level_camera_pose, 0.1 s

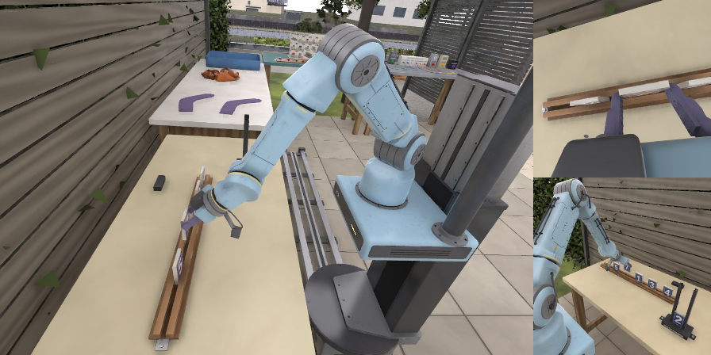R -159 485 515, -71 70 -3, -4 0 100, 55. Camera 596, 4 54 84, 100 -8 0
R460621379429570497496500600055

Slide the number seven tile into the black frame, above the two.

R461621379430571496496501600045
